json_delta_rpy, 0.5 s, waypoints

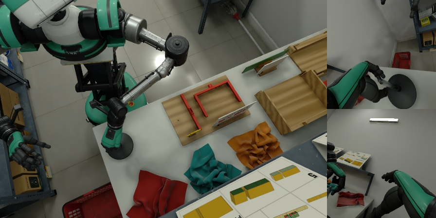R 562 -95 1044, 42 74 -52, 54 26 80, 96, tips 15 -12 123, 21 106 124, 4 106 125, -13 107 122, -28 104 102. L 525 154 953, 0 0 -100, -88 48 0, 27, tips 15 -26 124, 23 -68 126, 6 -68 125, -10 -40 65, -22 -40 59. Base. Camera 687 364 1791, -33 3 -94, 9 100 0

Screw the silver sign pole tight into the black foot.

{"right": {"position": {"x": 0.2, "y": -0.1, "z": -0.2}, "thumb": {"thumb_x": -0.1, "thumb_y": 0.1, "thumb_z": 0.0}, "index": {"index_x": 0.1, "index_y": -0.1, "index_z": 0.0}, "middle": {"middle_x": -0.1, "middle_y": -0.1, "middle_z": 0.0}, "ring": {"ring_x": 0.0, "ring_y": -0.1, "ring_z": 0.0}}, "left": {"position": {"x": 0.1, "y": -0.8, "z": 1.5}, "rotation": {"roll": -0.4, "pitch": -0.5, "yaw": 58.2}, "grip": 0.17, "thumb": {"thumb_x": 0.0, "thumb_y": -8.0, "thumb_z": 0.0}, "index": {"index_x": 0.0, "index_y": 6.0, "index_z": -1.0}, "middle": {"middle_x": 0.0, "middle_y": 8.0, "middle_z": 0.0}, "ring": {"ring_x": 0.0, "ring_y": 0.0, "ring_z": 0.3}, "little": {"little_x": 0.5, "little_y": 1.1, "little_z": 1.3}}, "base": {"forward": 0.0, "left": -0.1, "turn_left": 0.0}}
